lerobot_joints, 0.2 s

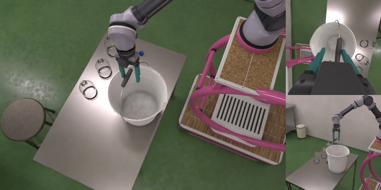R joints -38 36 4 89 0 63 -76, 663 370 1101, -14 24 -96, 99 1 -15, 56. Camera 436 705 1971, 16 -30 -94, -92 -40 -3
{"j1.pos": -38.1, "j2.pos": 35.6, "j3.pos": 3.5, "j4.pos": 88.9, "j5.pos": 0.0, "j6.pos": 63.3, "j7.pos": -75.9, "grip.pos": 70}

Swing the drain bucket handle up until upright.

{"j1.pos": -43.5, "j2.pos": 30.9, "j3.pos": 1.3, "j4.pos": 96.5, "j5.pos": -1.1, "j6.pos": 53.8, "j7.pos": -68.6, "grip.pos": 70}
